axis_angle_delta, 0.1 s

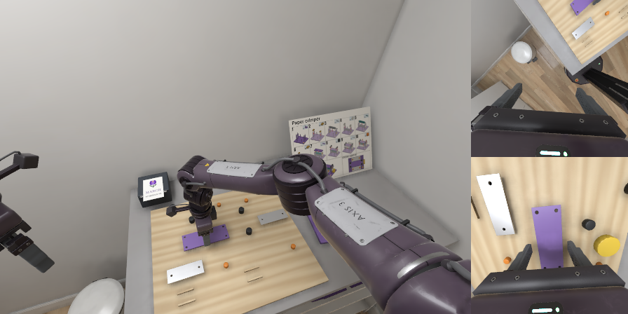R 569 -61 51, 0 0 -100, 100 -2 0, 72. L 453 272 351, 0 0 -100, -71 -70 1, 110. Base. Camera 138 -26 739, 73 -25 -64, -32 -95 0

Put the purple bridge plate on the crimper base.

right position: 0.0 0.0 -0.8; rotation: 0.14 0.72 0.68 0.7
left position: 0.0 0.0 0.0; rotation: 0.97 -0.16 0.18 0.1
base: 0.0 0.0 0.0
